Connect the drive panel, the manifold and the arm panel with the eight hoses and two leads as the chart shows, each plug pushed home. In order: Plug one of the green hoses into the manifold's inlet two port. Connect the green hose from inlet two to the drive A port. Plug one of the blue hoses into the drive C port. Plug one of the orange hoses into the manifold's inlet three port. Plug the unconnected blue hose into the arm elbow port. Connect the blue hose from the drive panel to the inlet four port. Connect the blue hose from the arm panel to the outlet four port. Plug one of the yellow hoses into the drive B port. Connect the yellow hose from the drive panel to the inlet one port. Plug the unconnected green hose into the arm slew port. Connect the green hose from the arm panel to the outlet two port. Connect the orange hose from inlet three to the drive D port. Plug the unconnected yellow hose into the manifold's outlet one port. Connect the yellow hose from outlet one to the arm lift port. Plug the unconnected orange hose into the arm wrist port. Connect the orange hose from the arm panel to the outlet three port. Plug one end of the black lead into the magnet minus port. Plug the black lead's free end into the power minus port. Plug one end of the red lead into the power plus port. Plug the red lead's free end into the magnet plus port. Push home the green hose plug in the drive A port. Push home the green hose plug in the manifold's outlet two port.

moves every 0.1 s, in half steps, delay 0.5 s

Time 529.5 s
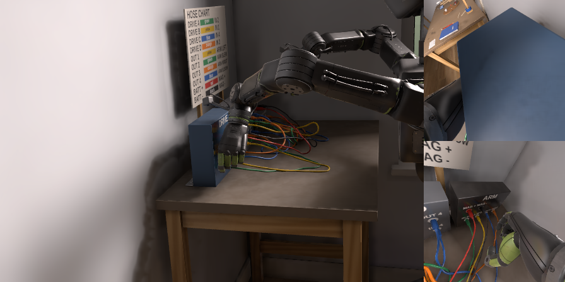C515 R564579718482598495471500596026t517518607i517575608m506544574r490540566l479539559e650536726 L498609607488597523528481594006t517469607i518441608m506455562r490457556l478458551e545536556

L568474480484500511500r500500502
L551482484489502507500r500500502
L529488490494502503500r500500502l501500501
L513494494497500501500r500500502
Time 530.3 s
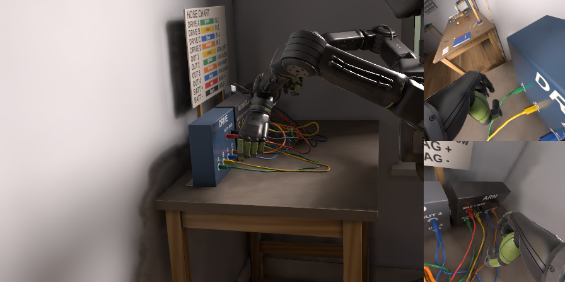C515 R564579718482598495471500596026t517518607i517575608m506544574r490540566l479539559e650536726 L513601602481597513531494595009t517470606i518436608m506457574r490460564l478460558e549525553

R493498484499504502500t501512500i501489500 L501488494
R484500468497512501500t500504499i500496499 L503476490
R471504443498522499500t500503500i500496500 L503458483
R460506423497528498500t500503500i500499500e407452461 L504444477499500502500
R451508410496532500500t500502499i501492498m500500499r500500499l500500499e393454449 L505444468
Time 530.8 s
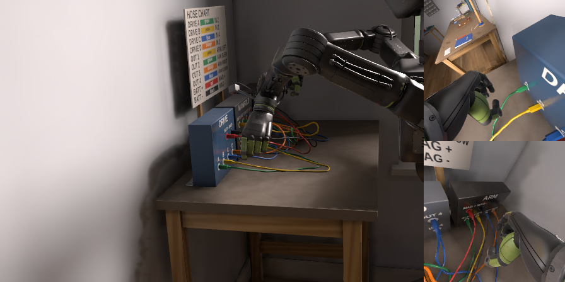C515 R563579718482598495471500596026t517518607i517575608m506544574r490540566l479539559e650536726 L514601602480597512531495595009t517470606i518436608m506457574r490460566l478460559e549525553

R450510408496534500500t500501500i500496500m500500501r500500501l500499500e391464440 L509452457496500502500
R451510406495536501500t500503500i500497501m500500501e394474432 L512468444496500502500
R451508406495536501500t501503500i500500501m500500501r500500501l500500501e398484426 L514484436495500504500
R451508410495534501500e407494426 L511494446
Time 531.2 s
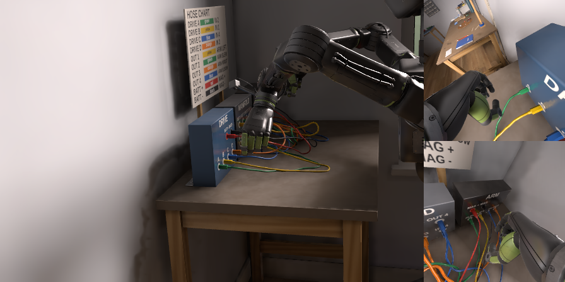C515 R560580711481598495480501598018t517524606i517570607m506544574r490540566l479539559e642532723 L515596600480597512531495595009t517470606i518436608m506457574r490460566l478460559e551522550

R456508418495530501500t501505498i501493497m500500498r500500498l500501499e419500429 L508496463497500501500
R467506438497524501500t500501500i500499500m500501500r500500499l501500500 L504498481
R479504460497516501500t500503499i500496499m500500499r500500499l501500499
R492500482t500499501i500503501m500500501r500500501l500500501
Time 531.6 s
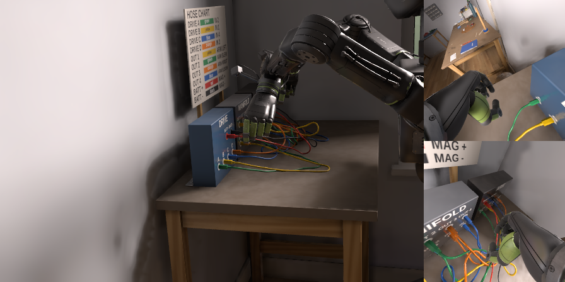C515 R549582692481598496505505600013t517526607i517565608m506543574r490540566l479539559e619523710 L516586591479597510531497595009t517470606i518436608m506457574r490460566l478460559e554517542

L503496502
R502498501t500498501
hold
hold
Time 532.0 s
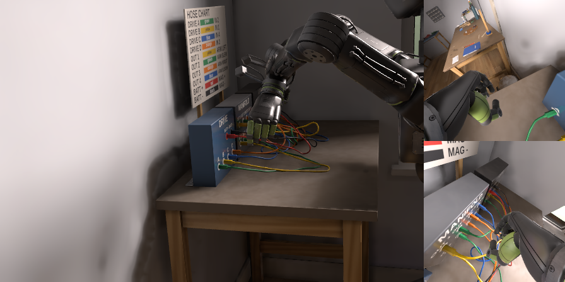C515 R539584675480598498528508596006t518531605i518561607m506543573r490540565l478539559e602523695 L518585582477597508531499595009t517470606i518436608m506457574r490460566l478460559e556516534

hold
hold
R503498502
R504498505 L503498502
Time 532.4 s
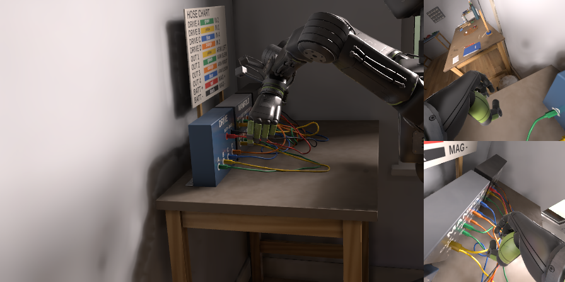C515 R538585672479598498531509595008t518530606i518564608m506543574r490540566l478539560e600523693 L518585582477597508531500595009t517470606i518436608m506457574r490460566l478460559e556516534

hold
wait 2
R487502506
R471504513499498502500
R455508522496494502500
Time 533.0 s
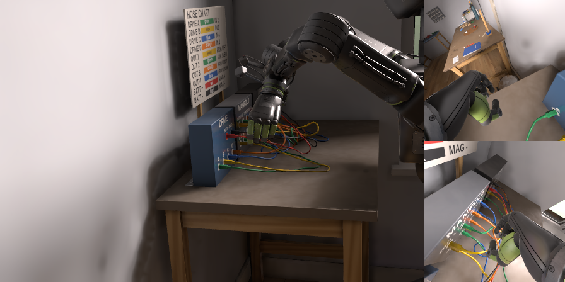C515 R538585673479598498530509595009t518530607i518564608m506543574r490540566l478539560e600523694 L518585583477597508531500595009t517470606i518436608m506457574r490460566l478460559e556516535

R444510527496492502500
R449516523497494501500
R463520515499496502500
R478522506499498502500
